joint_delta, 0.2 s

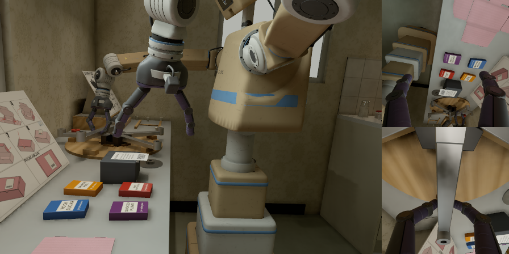R joints 93 0 -136 27 -51 50 -26, 567 -185 878, 6 24 -97, -95 30 2, 23, tips 0 -20 145, 0 20 146. L joints 157 80 -136 124 -85 28 -30, 290 393 1018, 9 -30 -95, 96 28 0, 126, tips 0 75 146, 0 -74 147. Torso joints 493. Base. Camera 260 897 1125, -8 -98 -19, -100 7 6

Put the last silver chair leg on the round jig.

R498500500499502499500485t500531484i500454470
